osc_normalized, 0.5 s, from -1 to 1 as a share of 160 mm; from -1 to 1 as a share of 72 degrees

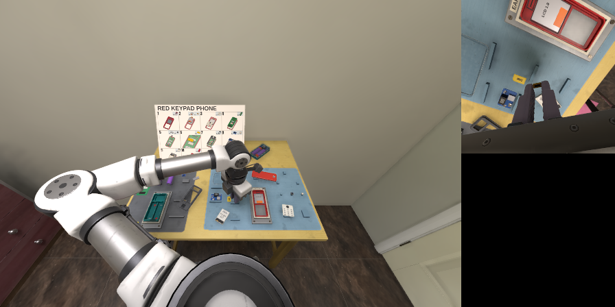R 566 -16 61, -1 1 -100, -80 -60 1, 12. Base. Head 0 43. Camera 253 0 585, 73 0 -68, 0 -100 0

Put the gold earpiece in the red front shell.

[0.265, -0.543, -0.138, 0.001, -0.008, 0.623, 0.81, 0.000, 0.000, 0.000, 0.000, 0.000]
